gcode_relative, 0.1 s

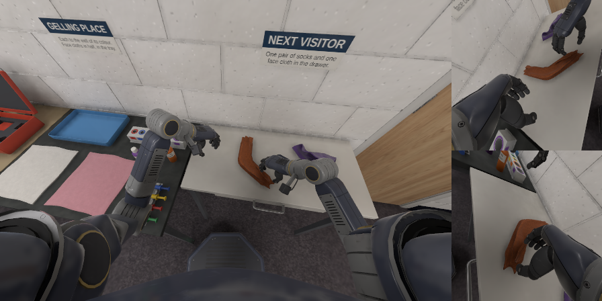R 392 -183 865, 3 1 -100, 78 62 3, 50, tips 15 14 124, 21 80 125, 4 79 125, -13 79 122, -28 82 109. L 454 67 961, -1 0 -100, -66 75 0, 45, tips 15 -17 124, 21 -77 125, 4 -77 125, -13 -77 122, -28 -80 109. Base. Head 0 55. Camera 105 -1 1459, 57 0 -82, 0 -100 0

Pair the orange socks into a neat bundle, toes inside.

T1 G91 G1 X-0.4 Y0.0 Z-0.4 A0.0 B0.0 C0.0 S50.5
T2 G91 G1 X0.0 Y0.0 Z0.0 A0.0 B0.0 C0.0 S44.9
